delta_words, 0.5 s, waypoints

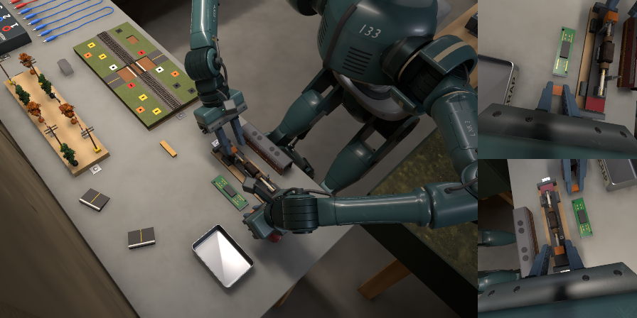R 15 724 500, 34 86 -37, -75 0 -67, 31. L 61 773 344, -33 87 37, 74 0 67, 18. Camera 789, 3 84 54, 100 -4 0

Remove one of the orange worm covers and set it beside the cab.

R left 2 down 3 away 2 tipaway 0 L right 1 down 1 tipright 1 open 13
